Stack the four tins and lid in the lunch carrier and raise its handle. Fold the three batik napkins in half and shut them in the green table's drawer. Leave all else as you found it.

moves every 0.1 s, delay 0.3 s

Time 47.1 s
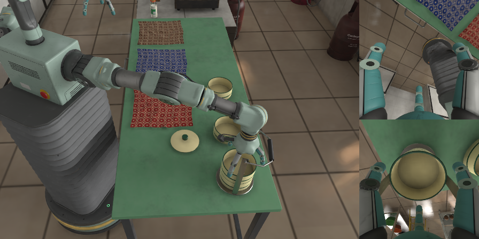C547 R563721407500600500561500580142t500418647i571541647m429541646e494643421 L399674603500600500590500457142t500582647i571459647m429459647e330625593

R441496507
R440498508e463463484
R444499513e467468489
R449500520e473472495
R464503533e488479505
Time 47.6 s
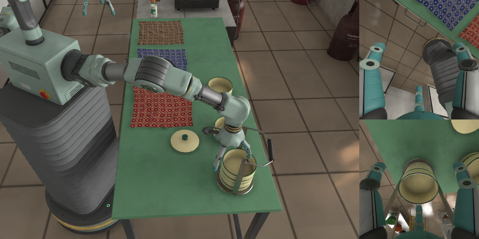C547 R542716410501600500561499580142t500418647i571541647m429541646e479623413 L399674603500600500590500457142t500582647i571459647m429459647e330625593

R482505544e503487515
R498507552e516496521
R506508555e522501525
R510508556e524504526
R511508556e525507527
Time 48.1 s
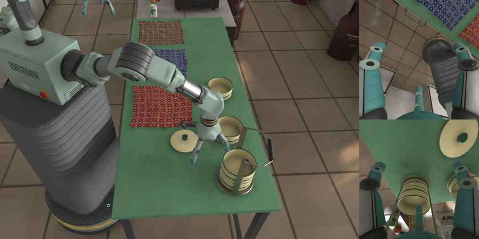C547 R529718423501600500561500580142t500418647i571541647m429541646e474615415 L399674603500600500590500457142t500582647i571459647m429459647e330625593

R516508553500498500500e527511527
R521510550500497500500
R529512544500494500500
R535515540501493500500
R540516536501492500500
